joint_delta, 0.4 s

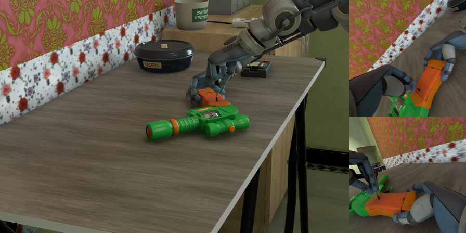R joints 32 80 31 45 42 67 -39, 860 -170 22, -26 85 -45, 96 29 0, 42, tips 12 10 105, 20 65 105, 5 65 105, -9 36 47. L joints -58 58 -56 87 66 18 -12, 827 -108 71, 16 -5 -99, -98 -13 -15, 0, tips 12 -37 104, 20 -42 105, 5 -41 104, -8 -36 47. Torso joints 398. Camera 664 1171 446, 19 -93 -33, -98 -20 -2

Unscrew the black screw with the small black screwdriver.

R501498501502501500499485t501517498i499492499m500492498r500499500 L434644333444433637803500t501491497i497505498m500503498r500500500 T499
